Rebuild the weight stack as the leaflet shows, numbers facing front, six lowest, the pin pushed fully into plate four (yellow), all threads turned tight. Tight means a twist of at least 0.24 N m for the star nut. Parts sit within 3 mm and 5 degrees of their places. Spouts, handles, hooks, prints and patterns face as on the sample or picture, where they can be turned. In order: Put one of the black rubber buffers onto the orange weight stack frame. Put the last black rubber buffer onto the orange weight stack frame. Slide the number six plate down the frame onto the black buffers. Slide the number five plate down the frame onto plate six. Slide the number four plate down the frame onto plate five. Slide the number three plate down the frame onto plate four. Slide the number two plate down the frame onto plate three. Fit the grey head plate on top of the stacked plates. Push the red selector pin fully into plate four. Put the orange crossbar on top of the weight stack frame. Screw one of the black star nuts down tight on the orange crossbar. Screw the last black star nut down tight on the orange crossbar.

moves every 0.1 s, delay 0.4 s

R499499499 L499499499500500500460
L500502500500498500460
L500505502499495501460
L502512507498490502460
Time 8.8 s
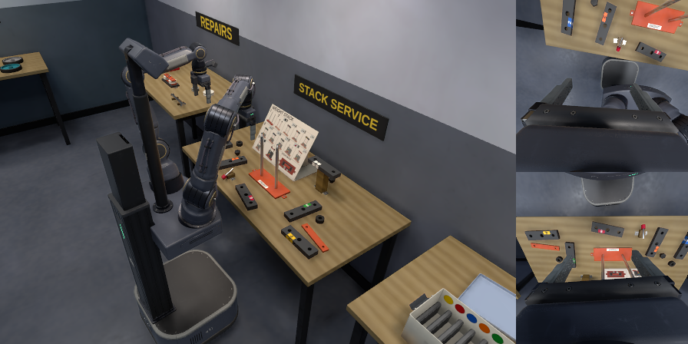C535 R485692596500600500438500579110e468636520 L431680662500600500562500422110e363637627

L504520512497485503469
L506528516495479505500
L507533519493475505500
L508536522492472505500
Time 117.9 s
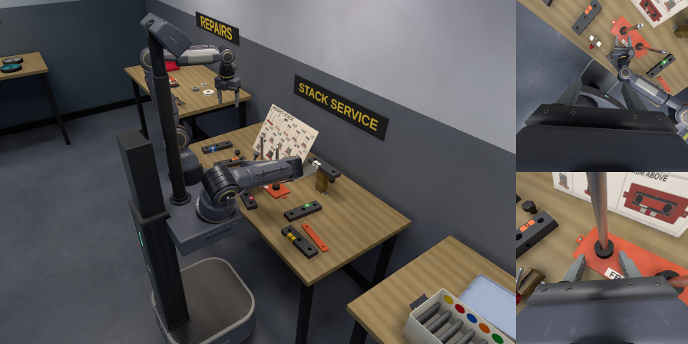C535 R500781644526565571594501465062e534708553 L466678634500600499592500461076e390615613

R502461466505482499500 L510552483500488499500
R505460468505482499500 L510552483500488500500
R509461469505482500500 L509553484500488500500
R514461472505482500500 L509553484500488499500
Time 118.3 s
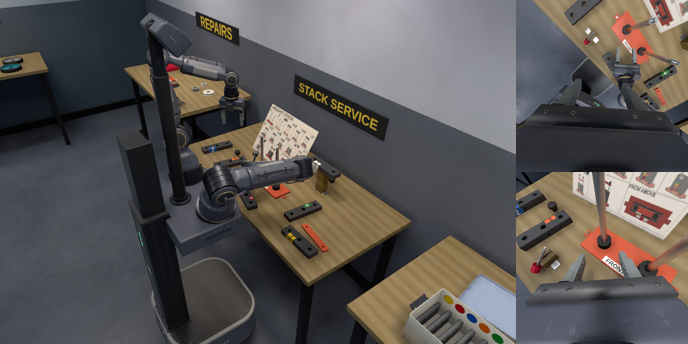C535 R499768631515561578598501480062e542700541 L470700627500600500597500477076e396614616

R518461476506482500500 L510552484500489499500
R525463481506482501500 L510551484500489499500
R532466486505482502500 L509552485500488500500
R537470491505481502500 L509553485500488500500
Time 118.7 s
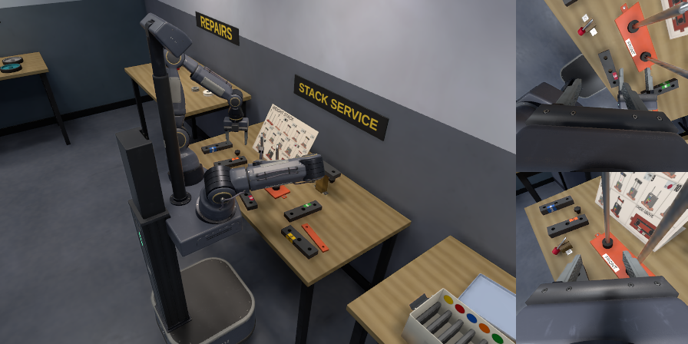C535 R503750616492555583600500509076e548680513 L475726620500600500600500497076e416615621

R538476496505482502500 L509552485500488499500
R537482500505483502500 L509552485500488499500
R533488503504486502500 L509551485500488499500
R523493504503490501500 L508548486501489499500
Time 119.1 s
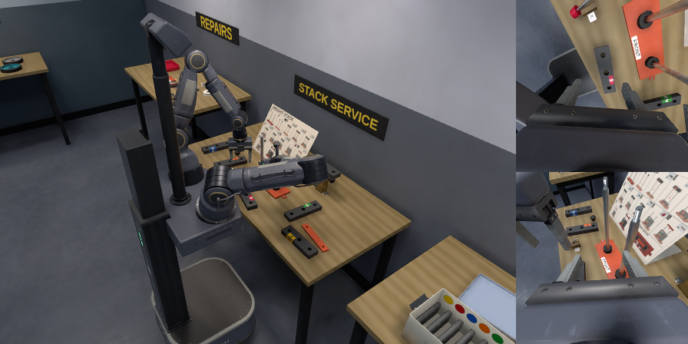C535 R515736610470548582594500535076e545669495 L479748614499600500599501513076e441622622

R513497503502493501500e504512508 L507543487501491500500
R505499502e502508503 L504531490500493500500
Re501504502 L502518495500496499500
L501508498500498499500
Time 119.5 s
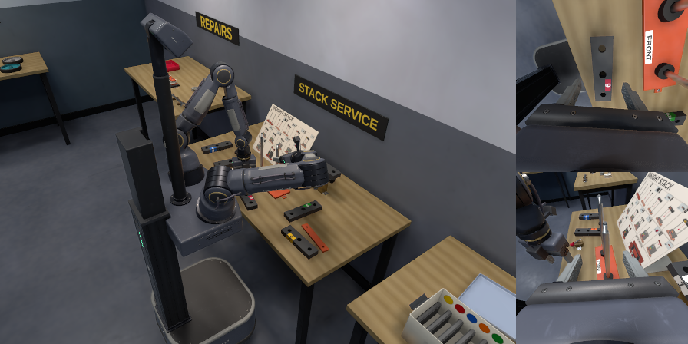C535 R529731610454543577586500551076e546672494 L483767608500600500596500528076e461631616

hold
hold
R499499500
hold
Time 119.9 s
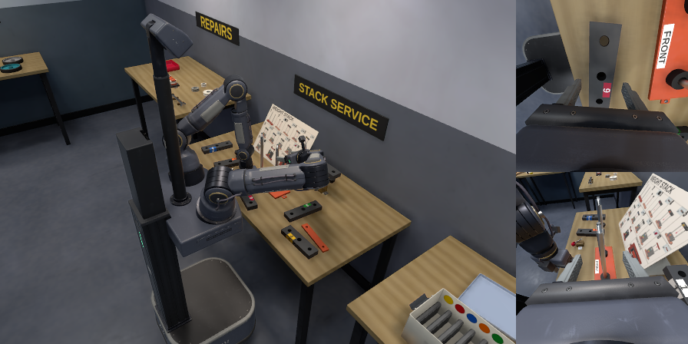C535 R532730611450542576583500555076e547675496 L485779605500600501593500537076e475642607

hold
hold
L498500501
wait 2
L499499500
hold
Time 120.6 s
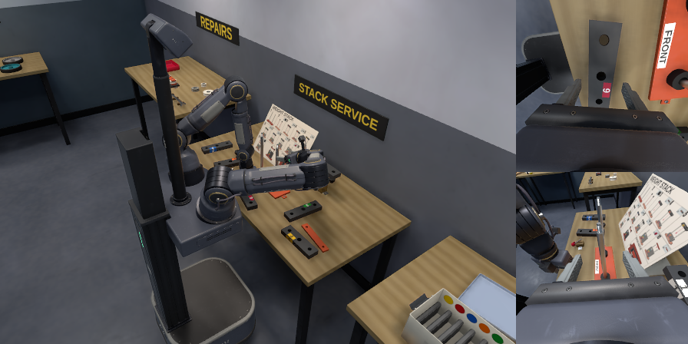C535 R532730611450542576583500555076e547675496 L485780605500600500593500537076e475643607

L499503500
L498510499
L498517499
L499522499
L499523500499499500500
L498518500
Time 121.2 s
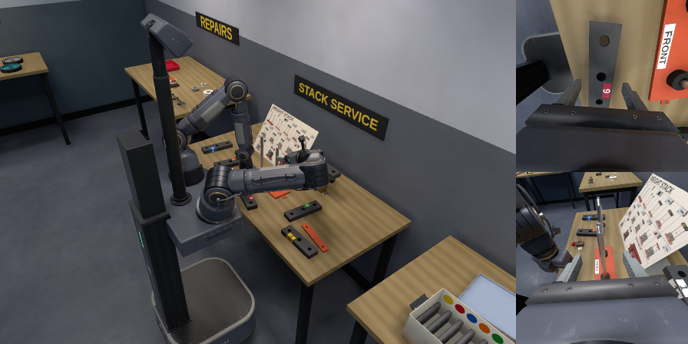C535 R532730611450542576583500555076e547675496 L485781605500600500593500537076e477645606

L499510500
hold
hold
L499500500500500500469
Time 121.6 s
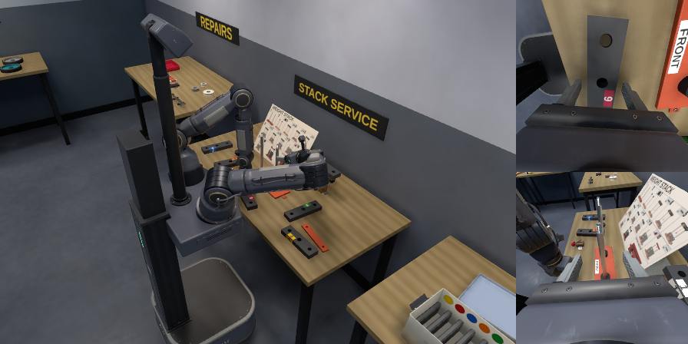C535 R532730611450542576583500555076e547675496 L485790604500600500593501538076e482653605

hold
hold
hold
hold
hold
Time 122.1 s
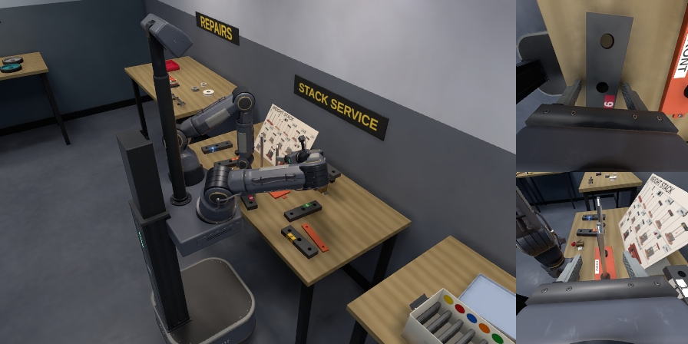C535 R532730611450542576583500555076e547675496 L485791604500600499593501538076e483654605

hold
hold
L499492500
L499484500
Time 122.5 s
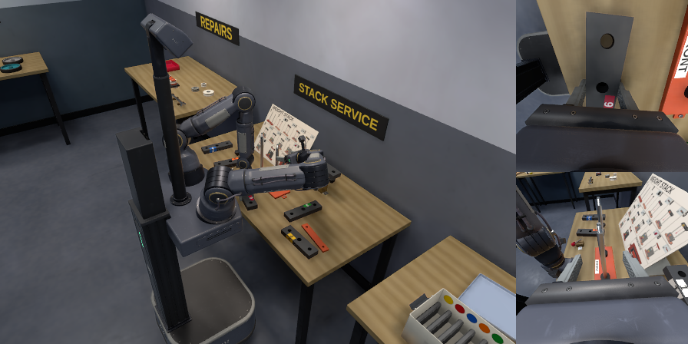C535 R532730611450542576583500555076e547675496 L485791604500600499593501538054e483654605

L500469501500503500500
L499458501500507500500
L500450504500515499500e464461519
L499452506500523499500e461466525
L500456507501528500500e460474530
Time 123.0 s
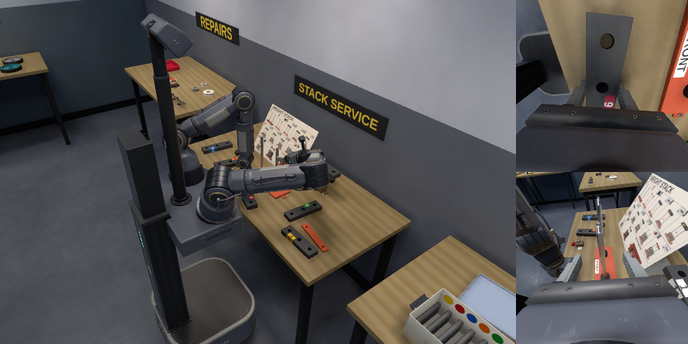C535 R532730611450542576583500555076e547675496 L485790604500600499593501538054e482653606

L501457507501530500500e459480530
L501456507500530499500e457482528
L501457507500529499500e459485524
L501456508500530499500e460488520
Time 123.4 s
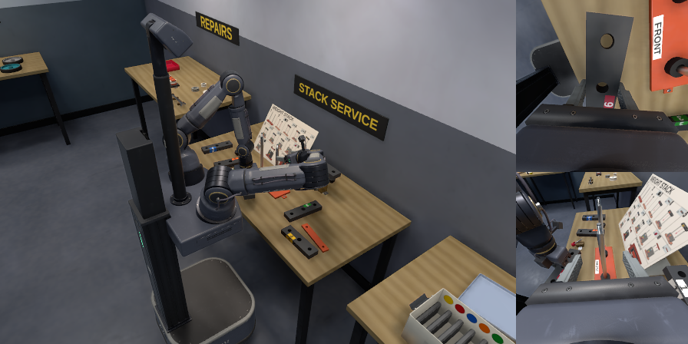C535 R532730611450542576583500555076e547674496 L484772606500600499598501517054e469637613

L502458508500529499500e463490515
L502458507500530500500e465492511
L503459507501530500500e468493507
L504458507501530499500e471494504
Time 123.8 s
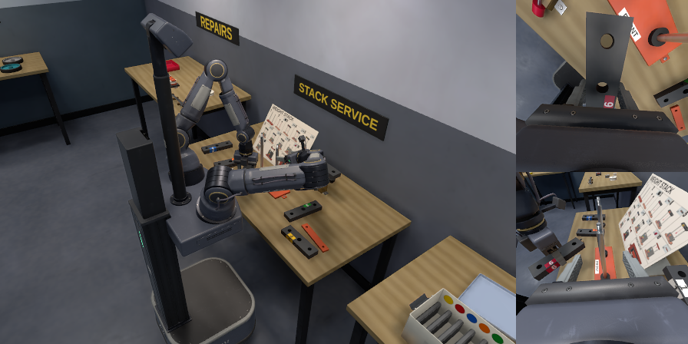C535 R532730611450542576583500555076e547674496 L485756609499600499596501473054e451628625

L504459508500530499500e473493501
L504461508500529499500
L506462509500529499500
L508462510500530499500
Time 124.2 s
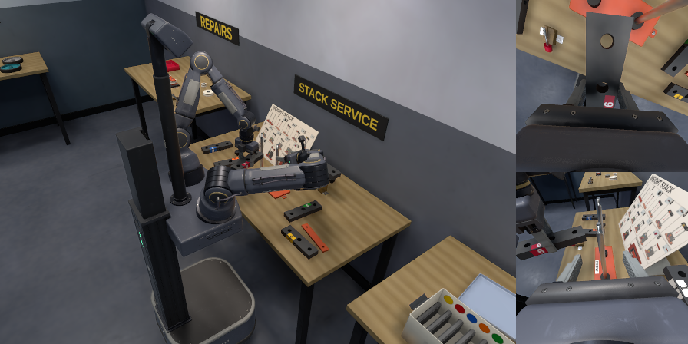C535 R532730611450542576583500555076e547675496 L486740612498600500575501434054e436624630

L509464510500530499500
L513469512501530499500
L517475514501529499500
L521482516500530499500
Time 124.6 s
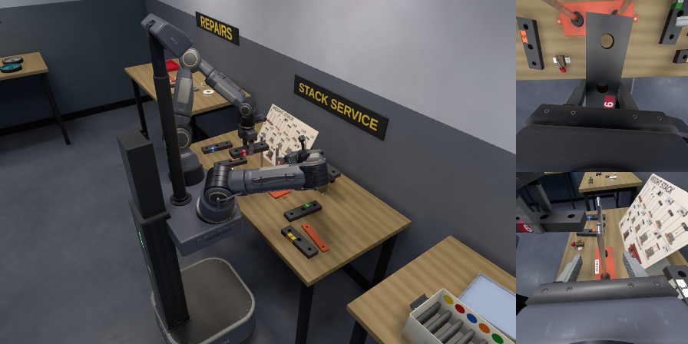C535 R532730611450542576583500555076e547675496 L488725616499600500540500408054e426621631

L521488517500529499500
L521493519500529499500
L522496519500530499500
L522500520500530499500
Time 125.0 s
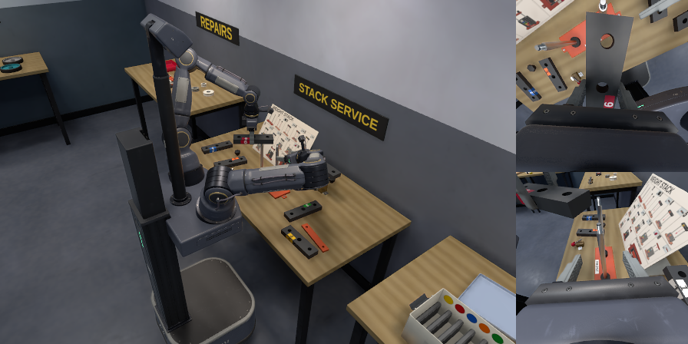C535 R532730611450542576583500555076e547675496 L493714621499600500496500400054e424622632

L521501519500529499500e518519517
L519502518500527499500
L516502516500524499500
L511500511500517499500
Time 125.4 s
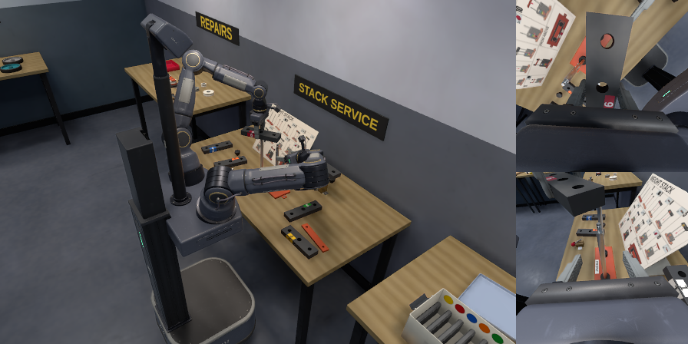C535 R532730611450542576583500555076e547674496 L503712629499600500454500411054e430626637

L506498506500511499500
L503496502
L500495500
hold
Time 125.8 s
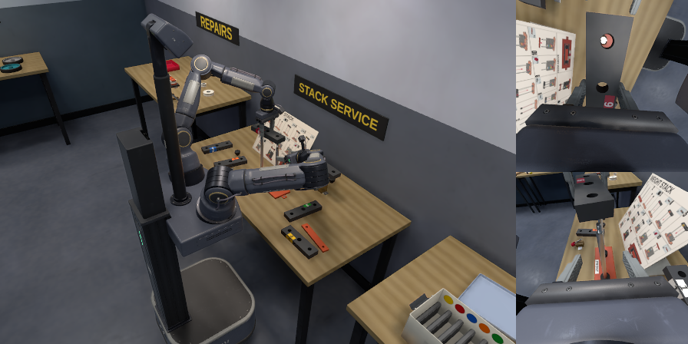C535 R532730611450542576583500555076e547674496 L511715637500600500423500436054e436634644

hold
hold
hold
L499494498
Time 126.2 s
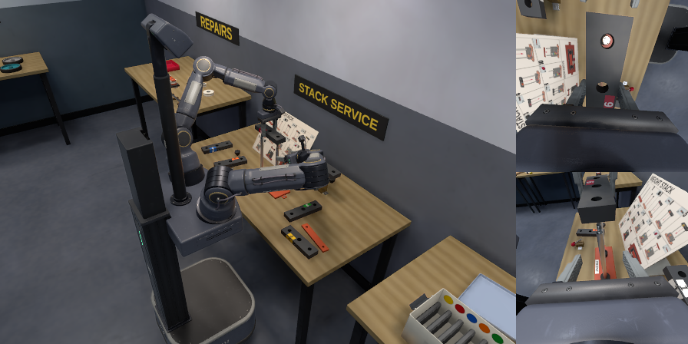C535 R532730611450542576583500555076e547674496 L513716639500600500417500444054e438636645

hold
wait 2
L499499499
L499504499499500499500
L498510499
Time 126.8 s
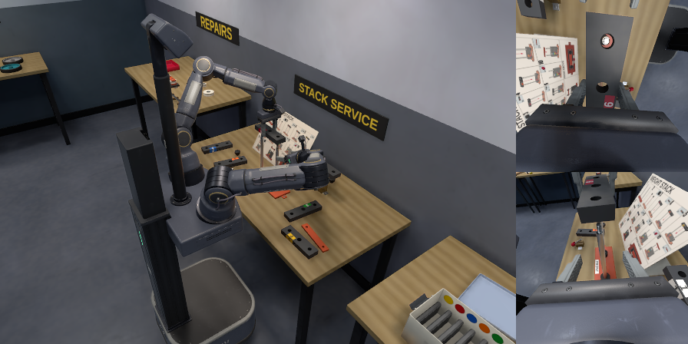C535 R532730611450542576583500555076e547674496 L513716639500600500417500444054e438635645

R498499500 L498511499
R495499505 L498512499
R491499511 L499511499
R487500516 L499512499
R485499519 L499512499
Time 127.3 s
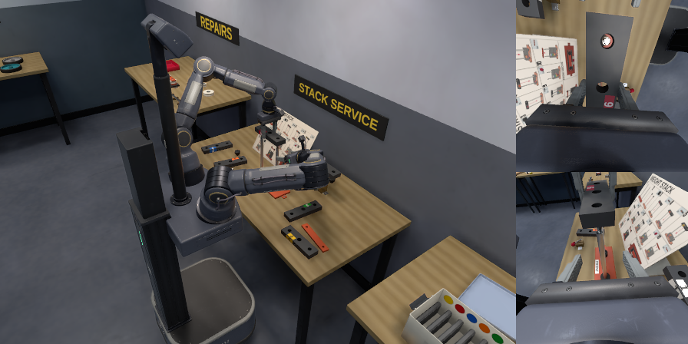C535 R532730611450542576583500555076e547674496 L513720639501600500417500444054e438636646

R486499518 L499511499
R489499514 L499507499
R494499507 L499501499
R497499502 L499497499
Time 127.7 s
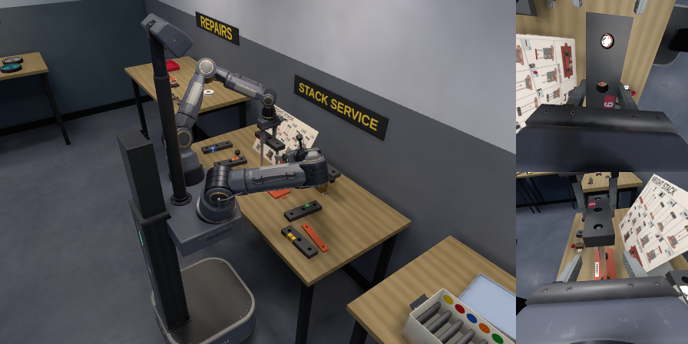C535 R529730615450542576583500555076e547675500 L513727639501600500417500444054e440639647

hold
hold
hold
L499494499
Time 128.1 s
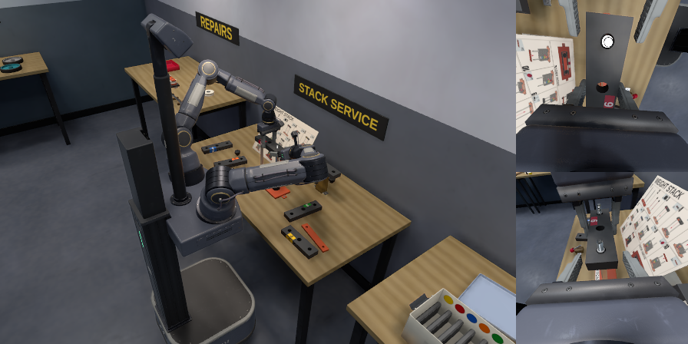C535 R524730622450542576583500555076e547675505 L513733639501600500417500444054e442641648

R499499498
hold
R500499498
hold
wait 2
